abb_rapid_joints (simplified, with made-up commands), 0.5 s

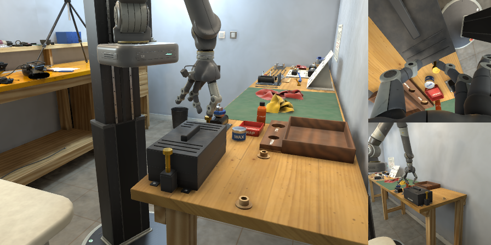R joints 24 33 37 140 -65 26 -114, 389 65 166, 0 0 -100, -99 14 0, 34, tips 0 -30 176, 30 122 159, 0 27 178, -30 124 157. Torso joints 983. Base. Camera 1079 -689 440, -69 66 -30, 69 72 0
MoveAbsJ [23.6,32.7,36.8,140.4,-65.0,26.3,-113.7], v10, fine, tool0;
g_MoveTo 34.1;
Set_thumb [0.0,-30.0,175.6];
Set_index [30.3,122.1,159.3];
Set_middle [0.0,27.4,177.7];
Set_ring [-30.3,124.3,156.8];
Set_torso [983.3];
Set_base [0.0,0.0,0.0];

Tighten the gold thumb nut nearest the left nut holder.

MoveAbsJ [18.0,38.1,37.9,140.6,-78.7,27.5,-140.6], v100, fine, tool0;
Set_thumb [0.0,-29.9,175.6];
Set_index [30.3,125.7,155.8];
Set_middle [0.0,27.5,177.6];
Set_ring [-30.3,123.7,157.5];
Set_base [0.1,0.0,0.0];
